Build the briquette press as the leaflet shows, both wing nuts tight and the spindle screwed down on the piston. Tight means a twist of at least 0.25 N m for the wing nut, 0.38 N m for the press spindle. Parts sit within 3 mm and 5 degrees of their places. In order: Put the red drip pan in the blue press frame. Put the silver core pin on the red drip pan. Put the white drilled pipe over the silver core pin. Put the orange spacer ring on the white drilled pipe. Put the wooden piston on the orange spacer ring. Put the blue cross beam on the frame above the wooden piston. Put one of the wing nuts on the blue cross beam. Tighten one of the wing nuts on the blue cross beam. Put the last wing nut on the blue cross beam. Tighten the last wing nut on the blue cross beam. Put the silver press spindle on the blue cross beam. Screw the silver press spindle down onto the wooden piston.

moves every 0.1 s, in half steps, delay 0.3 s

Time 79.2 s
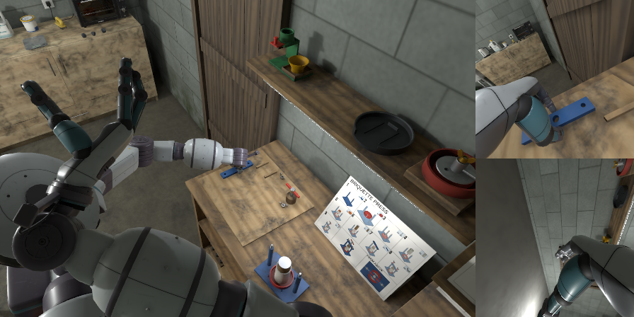C547 R438571359464441572588506548119t521486652i530630654m506630655e527656282 L496826535512599508552500414021t522471653i522414654m509446591e392748491

Lt500494500i501507500
Lt499500500i500503500
Lt500491498i501511497m500501498
Lt501481495i503520494m500501496
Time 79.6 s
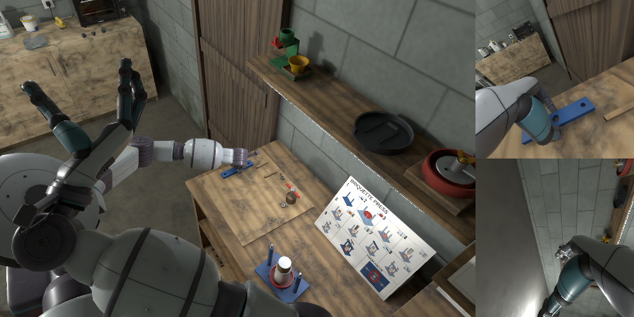C547 R438571359464441572588505548119t521486652i530630654m506630655e527656282 L496825534512599508552500414019t522469653i523415655m509445593e392748491

Lt502473492i504526491
L500506502500500502500m500500496
Lt502473492i504526492m500500496
Lm500500496
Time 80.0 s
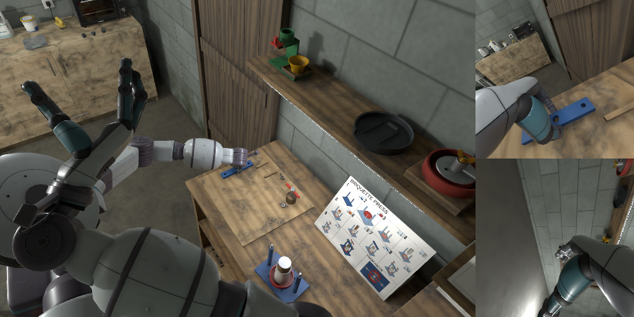C547 R438571359464441572588506548119t521486652i530630654m506630655e527656282 L496826535513599507552500414016t522468653i523418655m509446590e392748491

Lm500500496
L498502502
L500484500m500500496
L500462496
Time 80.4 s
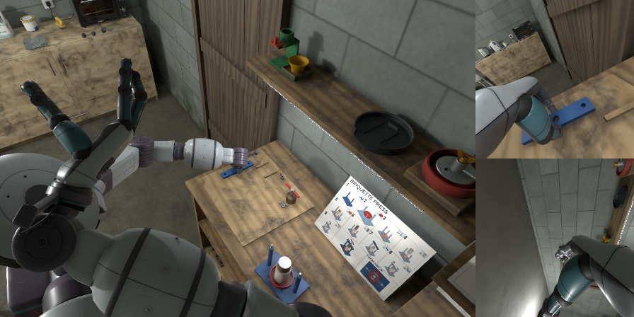C547 R438571359464441572588506548119t521486652i530630654m506630655e527656282 L496826535512599507552500415016t522468653i523418655m509446585e393748491

L508430481500504500500t503473492m500499497e493470513
L513410457500508498500e492464515
L522408428500516500500e495470512
L526424408500522500500e499480508
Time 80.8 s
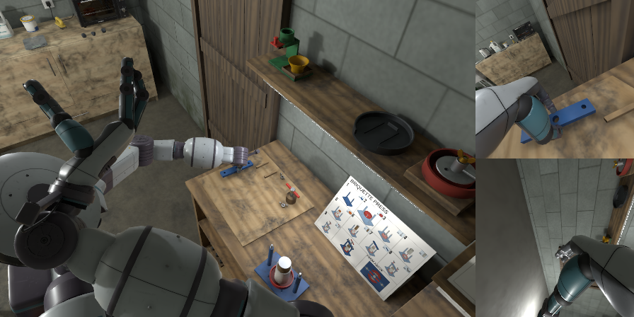C547 R438571359464441572588506548119t521486652i530630654m506630655e527656282 L496824534511599507552500415015t521468653i523418655m509446581e392748491

L533438399500528500500e504486504
L533450395500532500500e508490503
L534458391498534502500e512494499
L534462389498534502500e518496498
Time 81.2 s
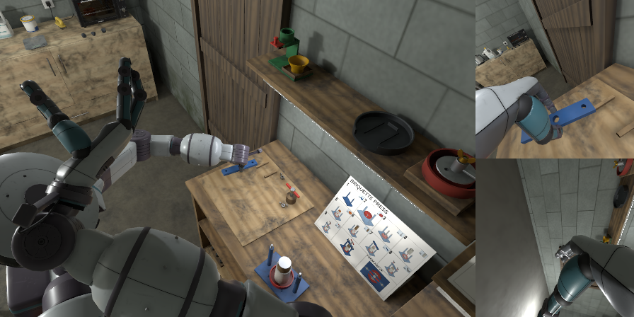C547 R438571359464441572588505548119t521486652i530630654m506630655e527656282 L500807522513599506543500410016t521468653i523418655m509445579e391742494

L536464389498534500500e523496496
L536466387498534500500e527498495
L536468387498534500500e531500491
L536468387498534500500e535500490
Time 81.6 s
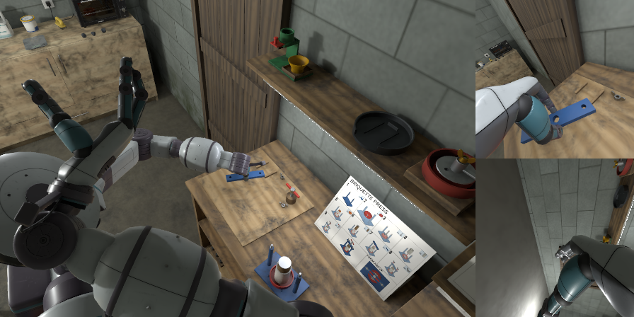C547 R438571359464441572588505548119t521486652i530630654m506630655e527656282 L507799501513599503522500402016t521468653i523418655m509445579e393741494

L534468389500534500500e537498488
L534470387498534500500e542500486
L534466389498534500500e546498485
L534468389498534500500e548498483
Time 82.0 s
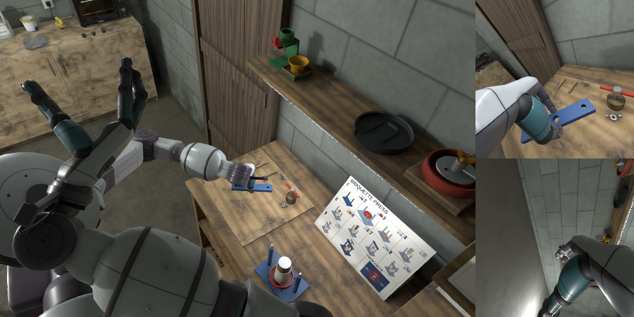C547 R438571359464441572588505548119t521486652i530630654m506630655e527655282 L515793478514599500499500400016t521468653i523418655m509445579e399741492

L536468389500534500500e552498481
L536468389498534500500e555496478
L536468389498532500500e557496476
L536466389498532500500e557494474
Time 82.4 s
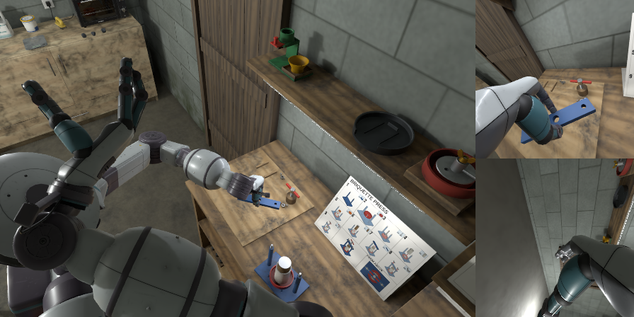C547 R438571359464441572588506548119t521486652i530630654m506630655e527656282 L523787453513599496472500404016t521468653i523418655m509445579e408741489

L534468389500534500500e559494470
L534468389500534500500e558492468
L534466389498534498500e560490466
L536466389498532500500t505473492m500499499e560490464
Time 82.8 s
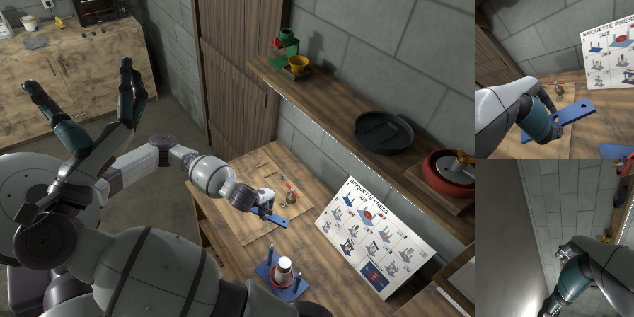C547 R438571359464441572588506548119t521486652i530630654m506630655e527656282 L529782433512599494454500411016t521468653i523418655m509445579e420740484

L534472389498530500500e565492459
L536470391498526500500e565490453
L533482393498520500500e564496448
L530498403498514500500e558504446
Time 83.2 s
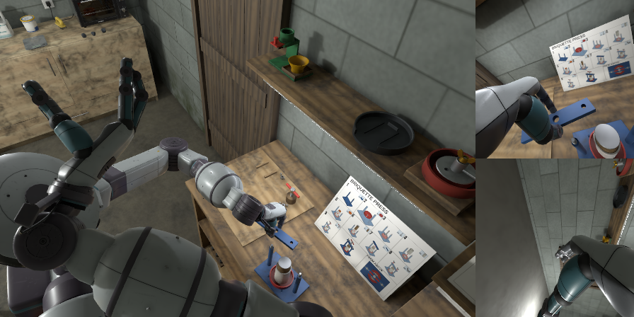C547 R438571359464441572588506548119t521486652i530630654m506630655e527656282 L537776408509599491432500426016t521468653i523418655m509444579e432738477

L519518434e536514460
L507528469500502498500e512518479
L501522494e498514496
L498510502e496506502
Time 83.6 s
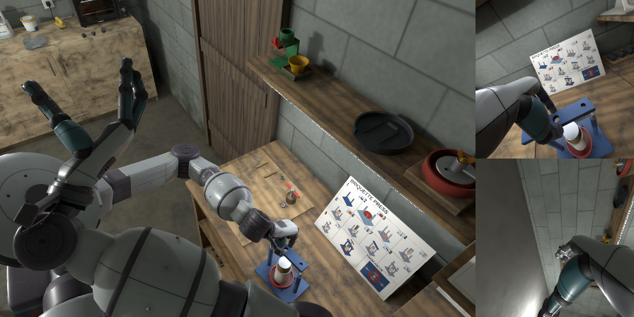C547 R438571359464441572588506548119t521486652i530630654m506630655e527656282 L544774388508599489423499436016t522468653i523418655m509444579e446738466

Le498500502
hold
hold
hold
